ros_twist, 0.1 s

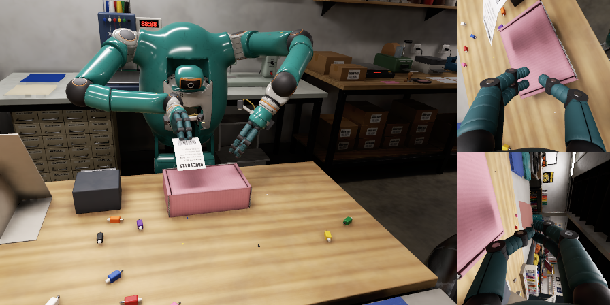R 564 -63 191, 99 7 -13, 13 1 99, 0, tips 0 -7 144, 12 5 146, -12 5 146. L 588 88 154, 11 -57 -81, -87 35 -35, 14, tips 0 16 145, 12 -15 146, -12 -15 146. Base. Camera 1441 -163 564, -87 23 -43, 23 97 5

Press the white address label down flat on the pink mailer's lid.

right_twist: {linear: {x: -0.043, y: 0.091, z: -0.130}, angular: {x: -0.04, y: 0.03, z: -0.07}}
right_gripper: {position: 0.000}
right_thumb: {thumb_x: 0.000, thumb_y: 0.000, thumb_z: 0.000}
right_index: {index_x: 0.000, index_y: 0.000, index_z: 0.000}
right_middle: {middle_x: 0.000, middle_y: 0.000, middle_z: 0.000}
left_twist: {linear: {x: 0.092, y: -0.076, z: 0.015}, angular: {x: -0.51, y: 0.19, z: 0.83}}
left_gripper: {position: 0.014}
left_thumb: {thumb_x: 0.000, thumb_y: 0.000, thumb_z: 0.000}
left_index: {index_x: 0.000, index_y: 0.000, index_z: 0.000}
left_middle: {middle_x: 0.000, middle_y: 0.000, middle_z: 0.000}
cmd_vel: {linear: {x: 0.000, y: 0.000}, angular: {z: 0.00}}
